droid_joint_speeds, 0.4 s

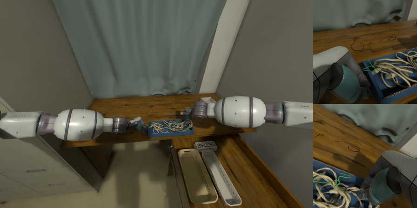R joints 106 50 -112 103 -139 52 -98, 765 -234 160, 4 2 -100, 99 -9 4, 0, tips 21 48 154, 25 67 156, 9 56 78. L joints 101 49 -115 109 27 -30 111, 697 86 134, 1 -50 -86, -100 -1 0, 0, tips 21 -45 152, 26 -62 154, 9 -54 86. Torso joints 520. Base. Head 0 36. Camera 174 0 749, 81 0 -58, 0 -100 0

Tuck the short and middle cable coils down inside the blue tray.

[-0.07, 0.04, 0.06, 0.00, 0.06, -0.20, 0.06, 1.00, 0.000, 0.000, 0.000, 0.000, 0.000, 0.000, 0.000, 0.000, 0.000, 0.00, 0.00, 0.00, 0.00, 0.00, 0.00, 0.00, 1.00, 0.000, 0.000, 0.000, 0.000, 0.000, 0.000, 0.000, 0.000, 0.000, 0.000, 0.000, 0.000, 0.000, 0.00, 0.00]
